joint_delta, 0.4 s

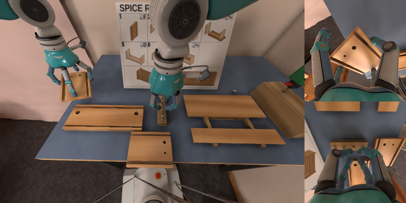R joints 77 26 -97 104 73 -67 -32, 338 -56 78, -1 0 -100, -63 78 1, 21, tips 0 -17 123, 17 0 123, 0 17 123, -17 0 123. L joints 62 45 -79 83 -107 76 -21, 485 263 68, -2 11 -99, 27 -95 -11, 89, tips 0 52 123, 75 0 121, 0 -50 123, -77 0 121. Torso joints 543. Base. Head -5 52. Camera 151 -7 330, 61 -5 -79, -9 -100 0

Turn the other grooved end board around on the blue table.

R500500500500500500500501t500500500i500500500m500500500r500500500 L515550485627489470286485t500467493i500500500m500545486r501500500 E499500
